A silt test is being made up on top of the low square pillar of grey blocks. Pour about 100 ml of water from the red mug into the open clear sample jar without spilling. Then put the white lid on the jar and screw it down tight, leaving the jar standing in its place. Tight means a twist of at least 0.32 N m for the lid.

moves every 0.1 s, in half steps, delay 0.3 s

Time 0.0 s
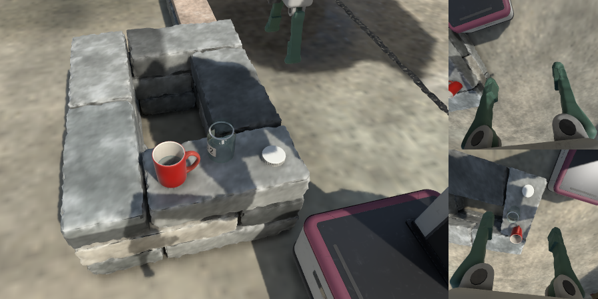C549 R533590398500600500525500403100e593546409 L543590251500600500525500403100e595553277

hold
R496502498500496502500
R490504499500488504500
R480506495498474506500
R466510492499460510500
R455516490501446516500
R449516489503436518500
R447514489507434520500
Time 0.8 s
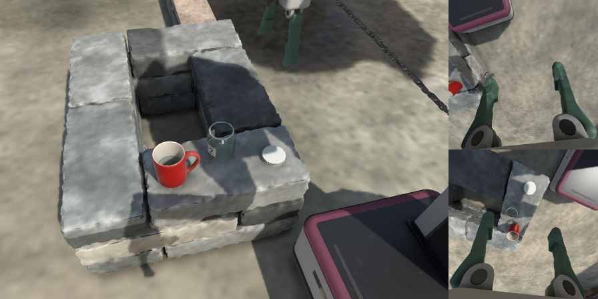C549 R530591398497600499538501408100e592546408 L543590251500600500525500403100e595553277

R447514489509432520500
R447514487511432519500
R449512487513432519500
R451510489517434521500
R453510488521434519500
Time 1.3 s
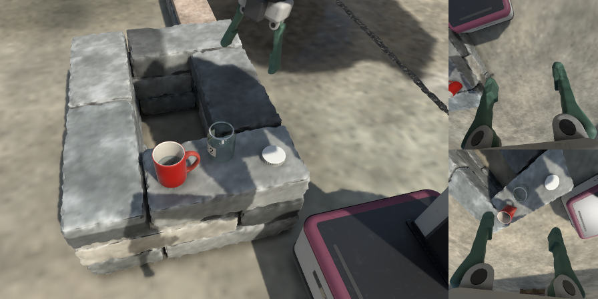C549 R515595394481598497584514447100e587549402 L543590251500600500525500403100e595553277

R455508486523434519500
R455508484523436519500
R457508484525436517500
R459506484527436517500
R459504484529436516500
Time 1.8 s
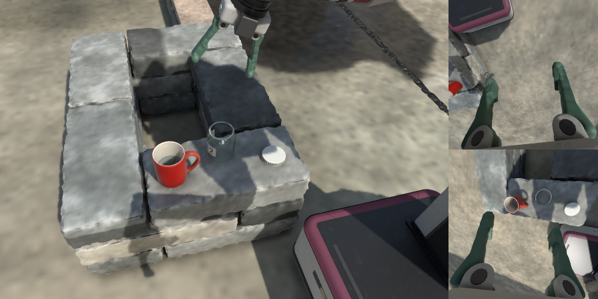C549 R502598391466594497593534510100e583552396 L543590251500600500525500403100e595553277

R461504482531438516500
R461502480533440516500
R463502480535440516500
R463500478537440516500
R465502476537440514500
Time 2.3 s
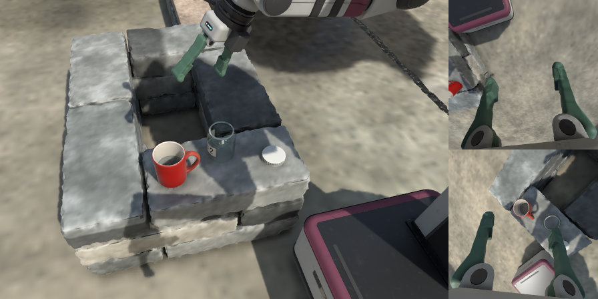C549 R491600386454589498563535569100e578553389 L543590251500600500525500403100e595553277

R467500478535444514500
R473500479533452512500
R481498483525464509500
R489498489516476505500
R494498494508488504500
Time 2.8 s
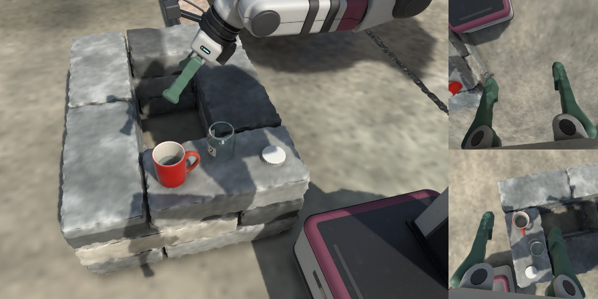C549 R481601380443582498512511599100e574553383 L543590251500600500525500403100e595553277

R498500500502496502500
hold
R500500500
hold
R500504500 L500504500
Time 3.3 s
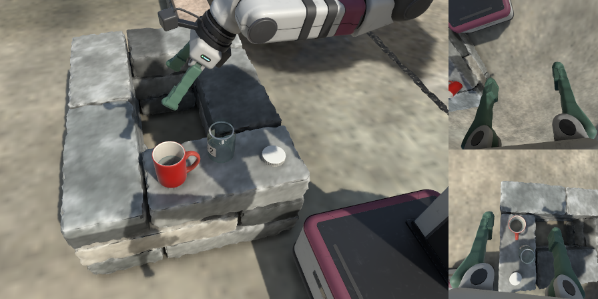C549 R479600378440580497496500600100e572553380 L543590251500600500525500403100e595553277

R500512500e500512500 L500512500e500512500
R500522500e500526500 L500522500e500526500
R500534500e500538500 L500534500e500536500
R500544500e500540500 L500544500e502542500
R500552500e500542498 L500552500e504542500
R500546500e500540498 L500548500e502542500
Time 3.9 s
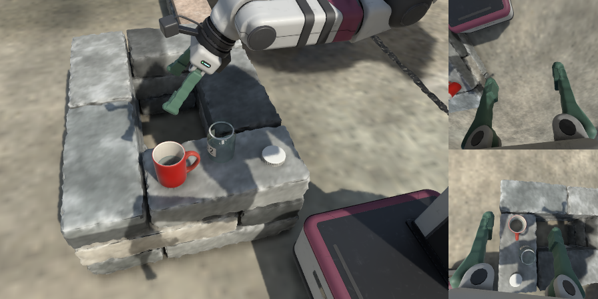C549 R479604378440580497496500600100e572556380 L543594251500600500525500403100e595555277

R500542500e500540500 L502544500e502540500
R500538500e500540500 L502538500e500540500
R500540500e500540500 L500538500e500540500
R500540500e500540500 L500540500e500540500
R500538500e500540500 L500538500e500540500
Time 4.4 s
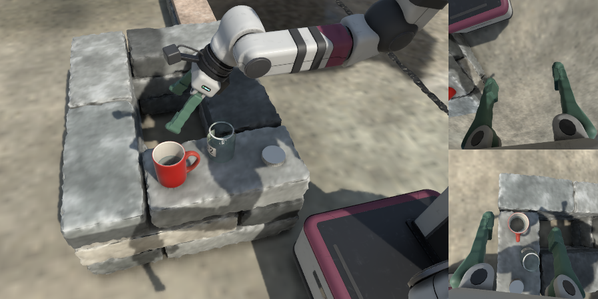C549 R478616378440580497496500600100e572567380 L543606251500600500525500403100e596567277

R500538500e500540500 L500538500e500540500
R500540500e500540500 L500540500e500540500
R500540500e500540500 L500540500e500540500
R500538500e500540500 L500538500e500540500
R500538500e500540500 L500538500e500540500
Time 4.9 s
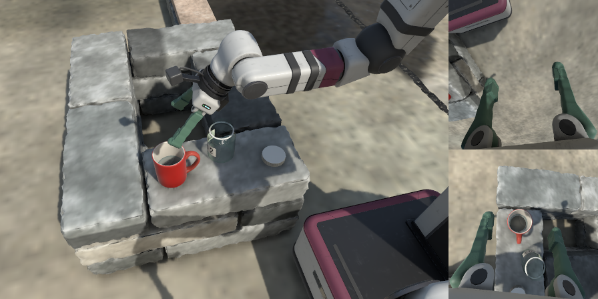C549 R479628378440580497496500600100e572578380 L543618251500600500525500403100e595578277

R500538500e500540500 L500538500e500540500
R500540500e500540500 L500540500e500540500
R500540500e500540500 L500540500e500540500
R500532500e502540502 L500532500e498540500
R500520500e502536502 L500522500e496534500
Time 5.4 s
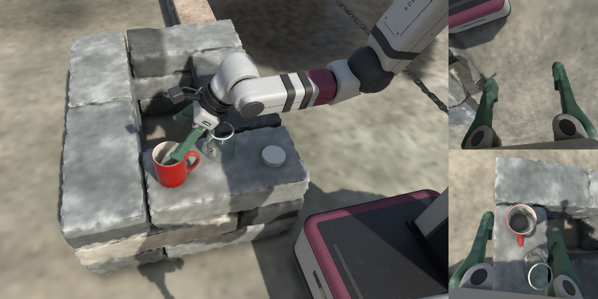C549 R478639378440580497496500600100e572590380 L543629251500600500525500403100e595589277

R500510502
hold
hold
hold
hold
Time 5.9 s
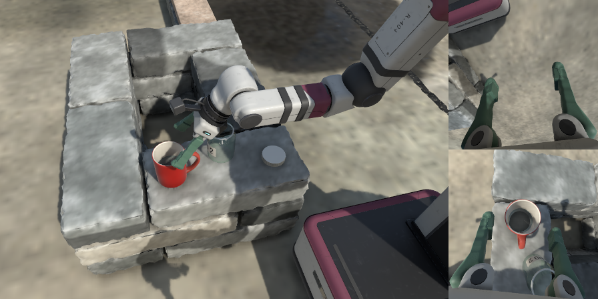C549 R478645378440580497496500600100e572599381 L543635251500600500525500403100e595598277

R498510498
R496524498
R490542499
R484556499
R484564499
R486566499
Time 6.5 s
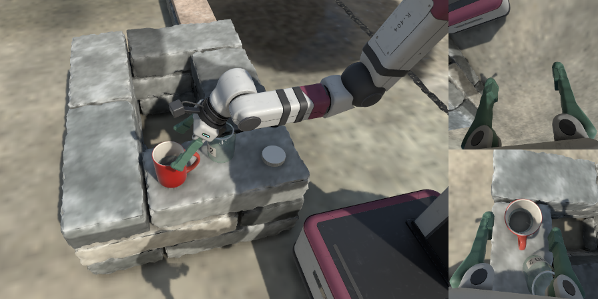C549 R478648378440580497496500600100e572598380 L543635251500600500525500403100e595598277

R488560501
R492548500
R496532500
R498516500
R500506500
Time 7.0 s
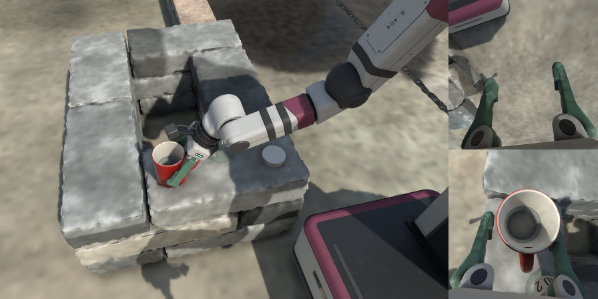C549 R474665378440580497496500600100e562596376 L543635251500600500525500403100e595598277

hold
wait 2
R500500500500500500460
R500500500500500500460
R500500500500500500460
hold
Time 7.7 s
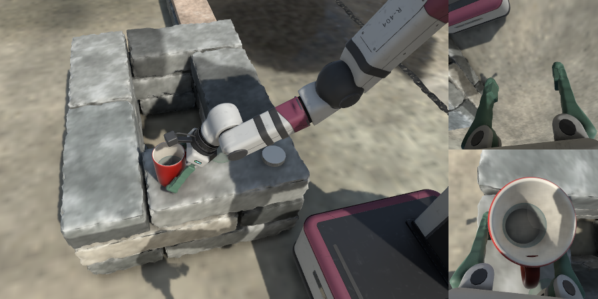C549 R473669378440580497496500600100e558594374 L543635251500600500525500403100e595598277

hold
R500500500500500500460
R500500500500500500460
R500500500500500500460
R500500500500500500490
R500500500500500500490
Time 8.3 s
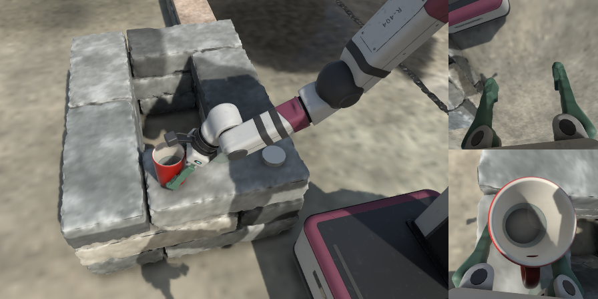C549 R473669378440580497496500600080e558594374 L543635251500600500525500403100e595598277

R500500500500500500490
hold
R500494500
R500484500
R500468498500506500500
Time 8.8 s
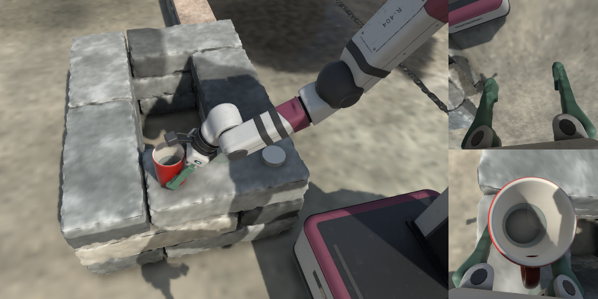C549 R473669378440580497496500600078e558594374 L543635251500600500525500403100e595598277

R506454494502516502500
R512452491500524502500
R513456489500530502500
R513464489500536500500
R513472489500538500500
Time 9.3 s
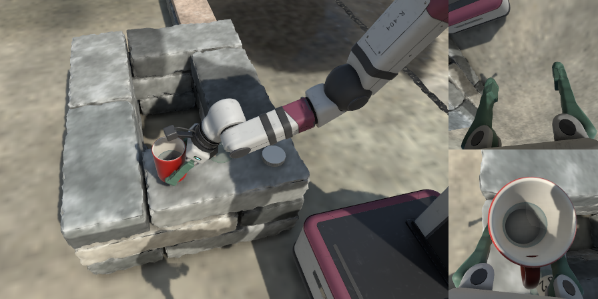C549 R474662377440580503504500600078e563596375 L543635251500600500525500403100e595598277

R513474487498536500500
R513476487496536500500
R513478487496536498500
R513480487494534496500
R513482489490532497500
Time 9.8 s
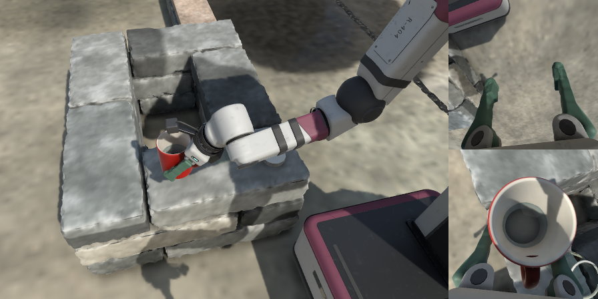C549 R478654374445580521537501593078e568598368 L543635251500600500525500403100e595598277

R516484491488532497500
R518484495486534497500
R520484499484532499500
R522486503484532499500
R524488507482530499500
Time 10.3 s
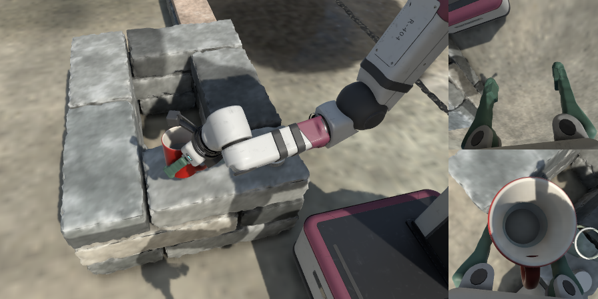C549 R482650372456585530565507576078e566597363 L543635251500600500525500403100e595598277

R525488511480530501500
R525488515480530503500
R521488517480528503500
R521488519478526505500
R521488519476526507500
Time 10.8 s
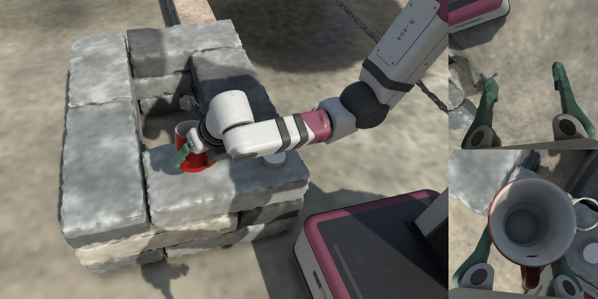C549 R489647373465590526584518550078e568597364 L543635251500600500525500403100e595598277

R519490521476524507500
R515490519474522509500
R513490519475522511500
R511492517473516513500
R507492514473508515500
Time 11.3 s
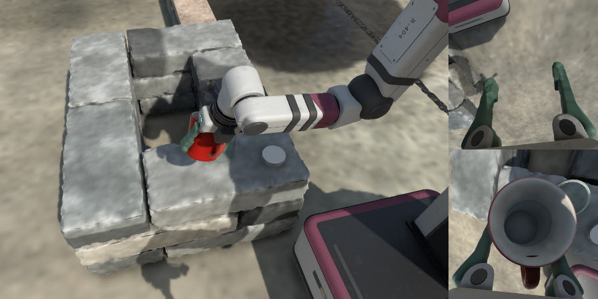C549 R494644379465592515592532523078e573599372 L543635251500600500525500403100e595598277

R504490508477502513500
R502492502482500509500
R502494500490500505500
hold
hold
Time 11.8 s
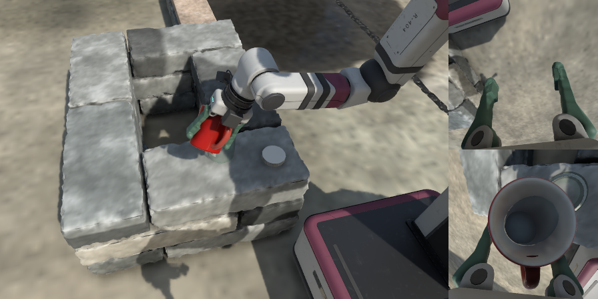C549 R496643382454589496589546504078e582599385 L543635251500600500525500403100e595598277

hold
hold
hold
hold
hold
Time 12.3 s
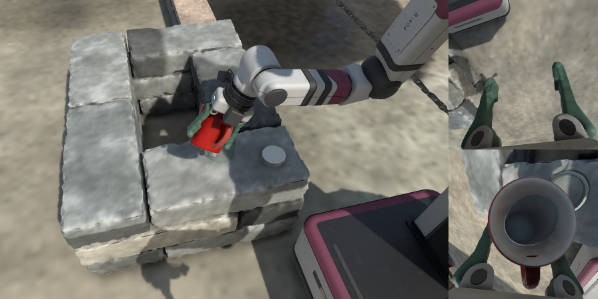C549 R496643382453588494588547502078e583599387 L543635251500600500525500403100e595598277

hold
hold
hold
hold
hold
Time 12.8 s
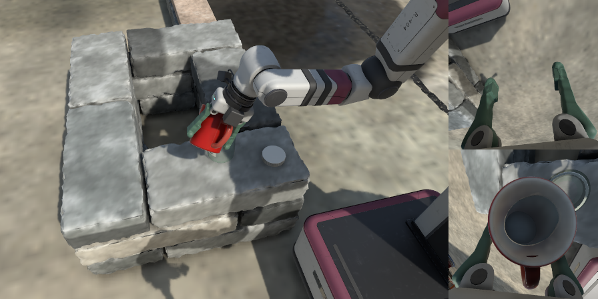C549 R496643382453588494588547503078e583599387 L543635251500600500525500403100e595598277

R500496498498498504500
R500496498494498506500
R500496500490500507500
R500494500488500507500
R500494498486500507500
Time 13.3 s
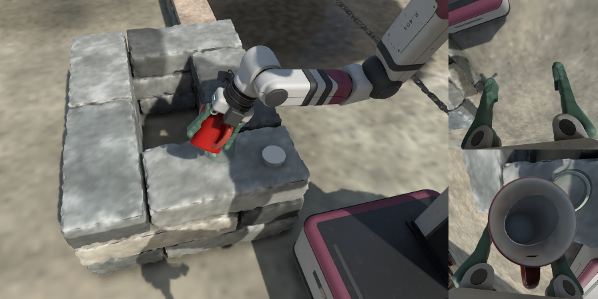C549 R496642382452587492587548503078e583599387 L543635251500600500525500403100e595598277

R500494498486500507500
R500494500488500507500
R500494500490500507500
R500494500490500507500
R502494500490500505500
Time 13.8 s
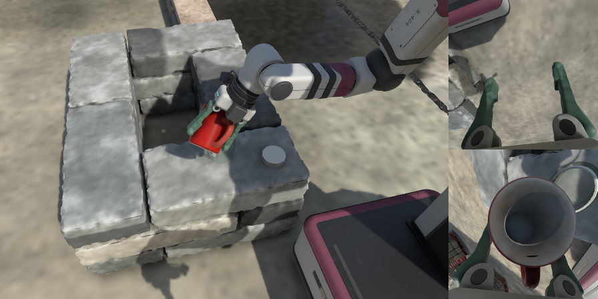C549 R496642381447583482584554496078e586598392 L543635251500600500525500403100e595598277

R502494498492500504500
R500496498492500504500
R500496498492500504500
R500496500492500504500
R500494500492500504500
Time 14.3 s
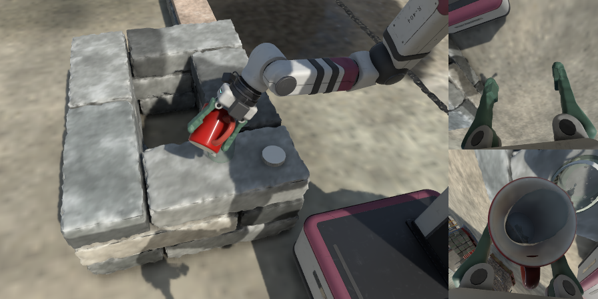C549 R496641381443578475581557491078e589597396 L543635251500600500525500403100e595598277

R500494498492500504500
R500494498492500504500
R502494500492500504500
R502494500492500504500
R500494500492500504500
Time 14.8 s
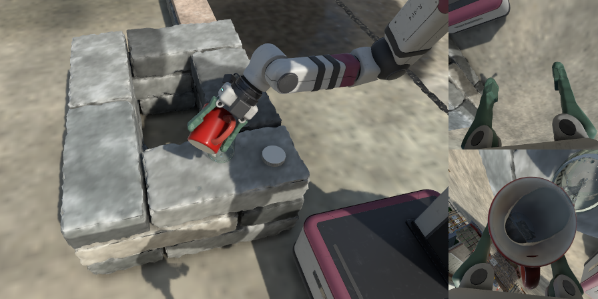C549 R495641381439573469579560487078e590596399 L543635251500600500525500403100e595598277

R500494502492500504500
R502492502492500504500
R502492502492500504500
R502494502492500504500
R502494502492500504500
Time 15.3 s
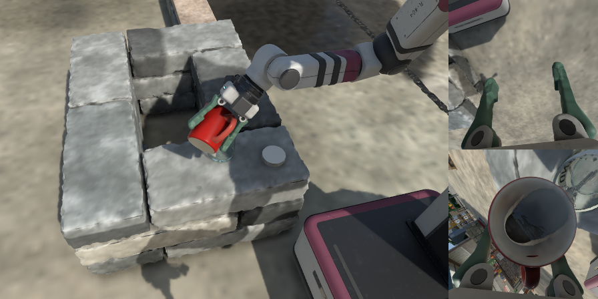C549 R495640381436568463577562482078e592595402 L543635251500600500525500403100e595598277

R502494502492500504500
R502494502492500504500
R502494502494500504500
R502496502494500502500
R500496500
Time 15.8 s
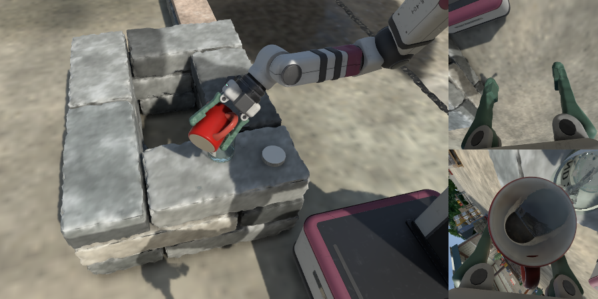C549 R496638381434562458574563477078e593593405 L543635251500600500525500403100e595598277

R500496500498500500500
hold
R502498500
hold
hold
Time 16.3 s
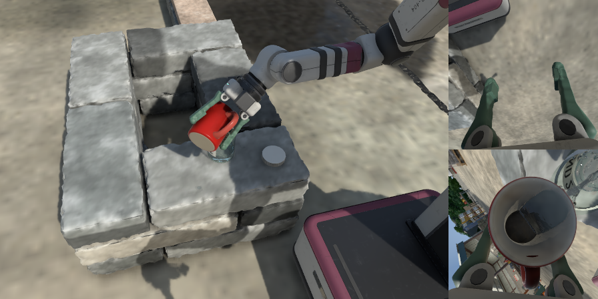C549 R496638381433559456573564474078e594592407 L543635251500600500525500403100e595598277

hold
hold
hold
hold
R500502498508498498500
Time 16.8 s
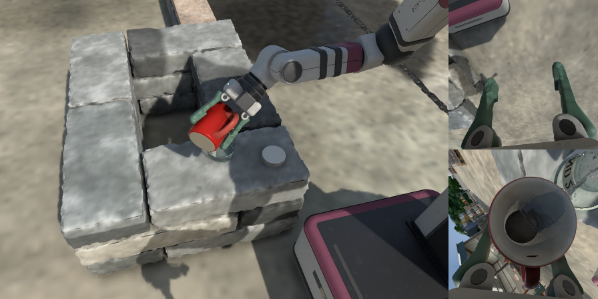C549 R496638381433559456573564474078e594592407 L543635251500600500525500403100e595598277

R498508496518498491500
R498510496527500487500
R498510498531502484500
R502508502531502484500
R502506504533500484500
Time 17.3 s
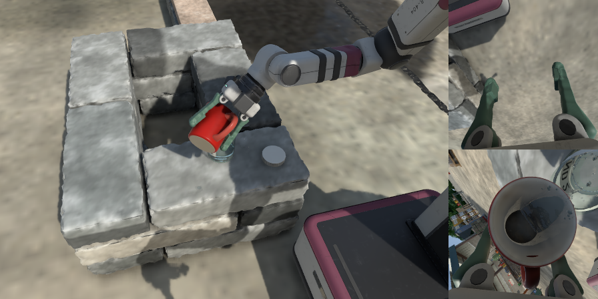C549 R495639381436566461576562481078e593593405 L543635251500600500525500403100e595598277

R502506504533500484500
R502506502533500482500
R502506500533500482500
R500504500533500482500
R496504496531496484500
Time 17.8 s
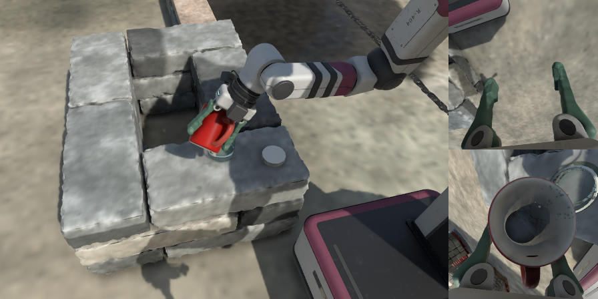C549 R496642382448584485585553498078e587598393 L543635251500600500525500403100e595598277

R493504488531492484500
R491504482529488486500
R487504481527482489500
R485506479526476491500
R483506479526474491500
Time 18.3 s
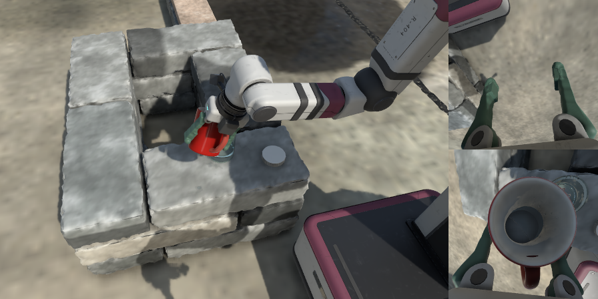C549 R495644380462592510592537515078e577600378 L543635251500600500525500403100e595598277

R481506479524474493500
R479506481524474495500
R479506483522472497500
R477506485520470499500
R477508489520470501500
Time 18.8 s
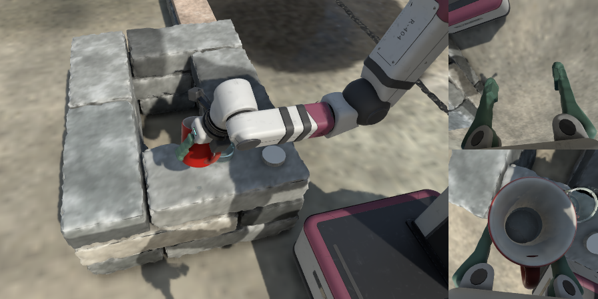C549 R490646375466591524588522543078e570598367 L543635251500600500525500403100e595598277

R477508491518468501500
R480508495516468501500
R480510499514468503500
R482510503514466503500
R484512507512466503500
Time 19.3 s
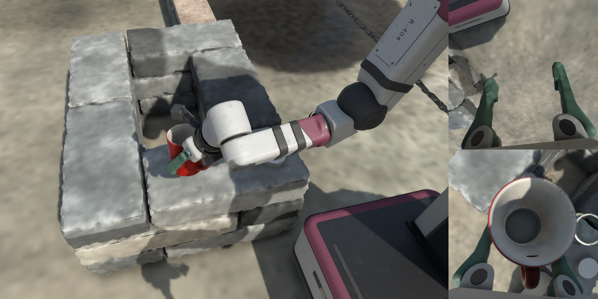C549 R484649372460586530573511568078e566597362 L543635251500600500525500403100e595598277

R487512511510466503500
R489514513508466504500
R489516513506466504500
R487518513504464504500
R487522511502464502500
